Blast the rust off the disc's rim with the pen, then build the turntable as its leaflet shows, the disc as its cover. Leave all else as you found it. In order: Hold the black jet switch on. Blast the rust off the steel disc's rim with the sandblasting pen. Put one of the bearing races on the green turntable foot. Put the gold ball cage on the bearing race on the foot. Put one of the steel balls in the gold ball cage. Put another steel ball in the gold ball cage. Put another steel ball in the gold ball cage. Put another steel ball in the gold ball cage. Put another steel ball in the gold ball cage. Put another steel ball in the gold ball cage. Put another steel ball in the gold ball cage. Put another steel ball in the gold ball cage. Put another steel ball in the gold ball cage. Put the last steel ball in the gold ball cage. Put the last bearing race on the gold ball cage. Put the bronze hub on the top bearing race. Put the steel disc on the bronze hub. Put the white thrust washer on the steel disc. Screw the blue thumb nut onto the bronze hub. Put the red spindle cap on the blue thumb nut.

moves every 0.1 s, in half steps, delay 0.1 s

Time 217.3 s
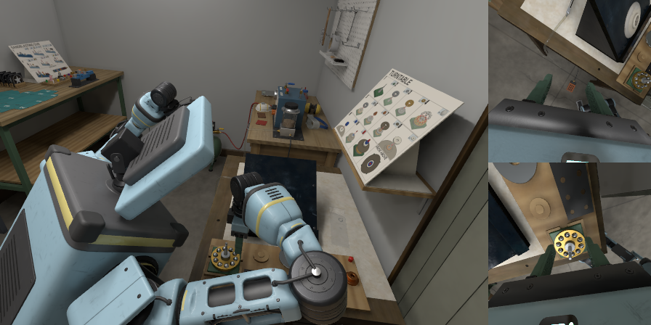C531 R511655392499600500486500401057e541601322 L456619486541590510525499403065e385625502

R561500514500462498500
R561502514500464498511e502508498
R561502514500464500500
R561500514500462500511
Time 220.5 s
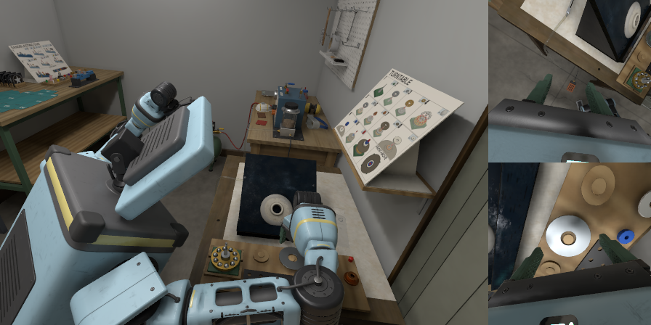C531 R556673402500600499559499419108e545617326 L456619486541590510525499403065e385625502

hold
hold
hold
hold
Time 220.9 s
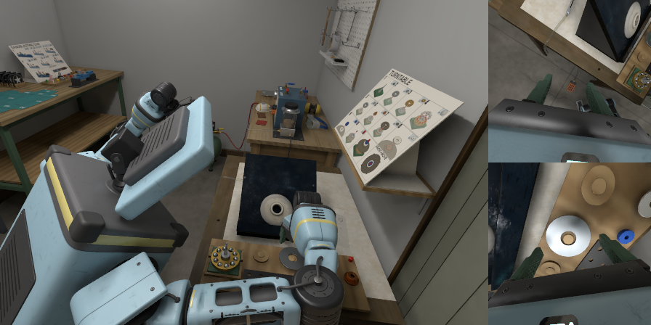C531 R556673402500600499559499419108e545617326 L456619486541590510525499403065e385625502

hold
hold
R502508502
R501518504
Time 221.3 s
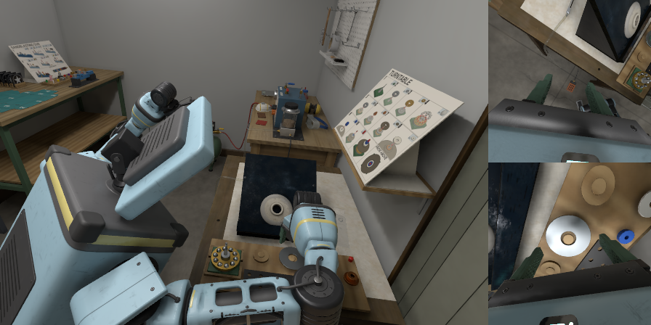C531 R556674402500600499559499419108e545617326 L456619486541590510525499403065e385625502

R501530504502500502500
R501536504
R502528502
R500518500
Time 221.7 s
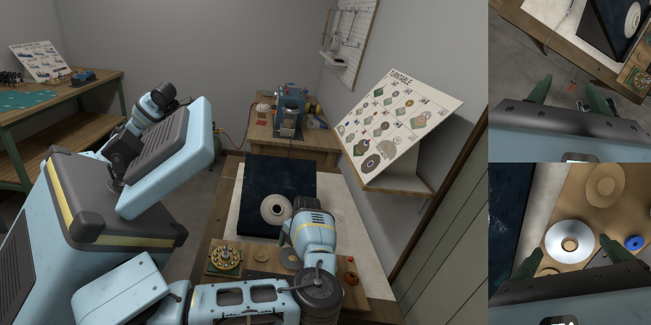C531 R556680403499600500559501419108e545620327 L456619486541591510525499403065e385625502

hold
hold
R500500500
R500500500500498500478
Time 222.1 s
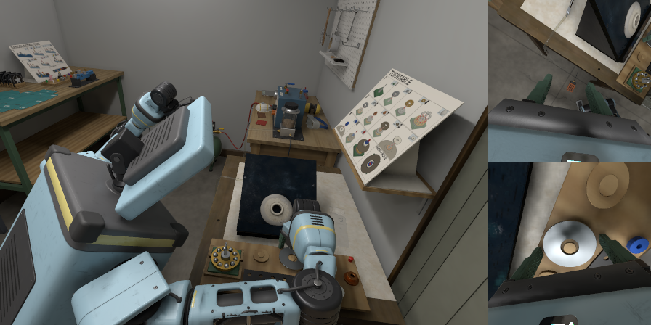C531 R556681403499600500559501419108e545621327 L456619486541590510525499403065e385625502

hold
hold
hold
R500492500
